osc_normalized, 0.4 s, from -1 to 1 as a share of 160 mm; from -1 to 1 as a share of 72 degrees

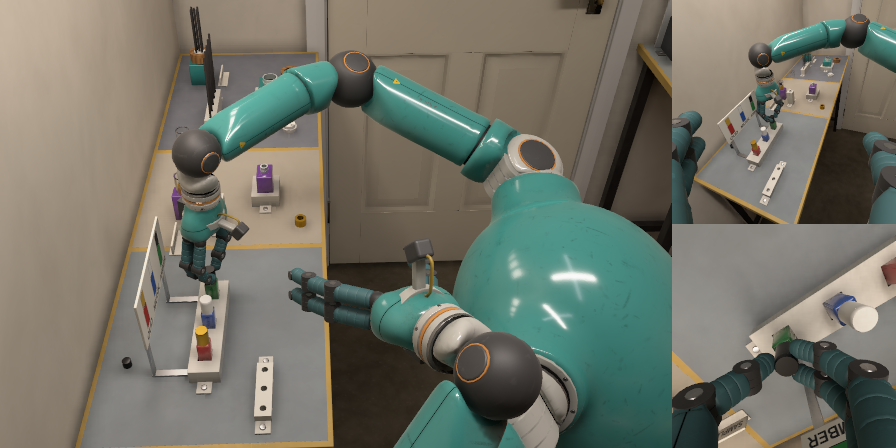R 575 -28 89, 2 2 -100, 24 97 3, 11, tips 0 -15 145, 12 12 147, -12 14 147. L 271 204 374, 64 -69 -33, -76 -62 -17, 126, tips 0 75 145, 12 -74 147, -12 -74 147. Base. Camera 164 754 937, 18 -73 -66, -97 -24 0

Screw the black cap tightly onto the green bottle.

[0.000, 0.000, 0.000, 0.000, 0.000, 0.000, 0.63, 0.000, -0.025, 0.002, 0.000, 0.043, 0.001, 0.000, 0.031, 0.001, 0.000, 0.000, 0.000, 0.000, 0.000, 0.000, -1.00, 0.000, 0.000, 0.000, 0.000, 0.000, 0.000, 0.000, 0.000, 0.000, 0.000, 0.000, 0.000]
